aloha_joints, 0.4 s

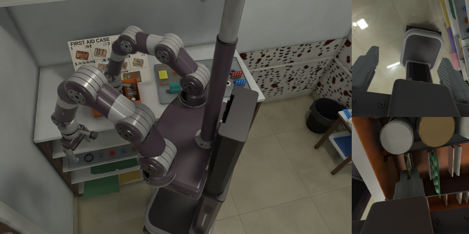R joints 3 47 34 76 0 23 -38, 477 -210 57, 0 0 -100, 57 -82 0, 3. L joints -2 23 20 108 0 29 2, 419 180 212, 0 0 -100, 0 -100 0, 94. Torso joints 816. Base. Camera -130 559 1168, 20 -57 -80, -93 -36 2
[-0.026, 0.406, 0.350, 1.883, -0.002, 0.503, 0.028, 1.00, 0.051, 0.821, 0.599, 1.318, 0.006, 0.404, -0.659, 0.03, 0.816, 0.000, 0.000, 0.000]

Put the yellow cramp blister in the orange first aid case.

[-0.026, 0.406, 0.350, 1.883, -0.002, 0.503, 0.028, 1.00, 0.050, 0.821, 0.599, 1.318, 0.006, 0.405, -0.659, 0.19, 0.816, 0.000, 0.000, 0.000]
